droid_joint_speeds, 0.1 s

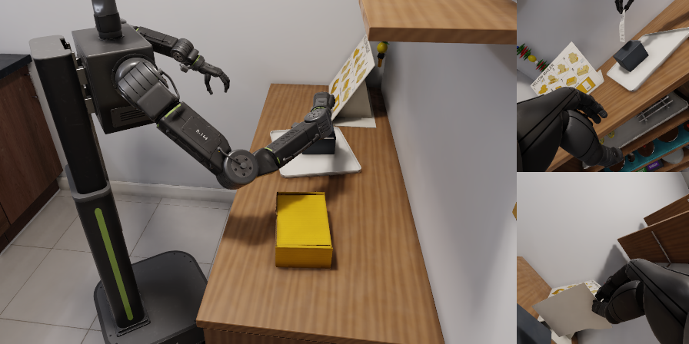R joints 33 36 -24 81 114 -36 -79, 647 -179 207, 60 51 -62, 32 55 77, 0, tips 13 35 104, 17 44 105, 3 43 105, -10 39 102, -23 41 92. L joints 61 81 -80 131 49 -37 35, 446 233 161, 15 -9 -98, -85 49 -17, 46, tips 12 -10 105, 17 -68 106, 3 -68 105, -11 -69 102, -23 -71 91. Torso joints 752. Base. Camera -124 -1188 801, 38 73 -56, 88 -47 -2

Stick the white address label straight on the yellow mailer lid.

[0.00, 0.00, 0.00, 0.00, 0.00, 0.00, 0.00, 1.00, 0.000, 0.000, 0.000, 0.000, 0.000, 0.000, 0.000, 0.000, 0.000, 0.000, 0.000, 0.000, 0.000, 0.000, 0.000, 0.00, 0.00, 0.00, 0.00, 0.00, 0.00, 0.00, 0.43, 0.000, 0.000, 0.000, 0.000, 0.000, 0.000, 0.000, 0.000, 0.000, 0.000, 0.000, 0.000, 0.000, 0.000, 0.000, 0.000, 0.006, 0.006, -0.20]
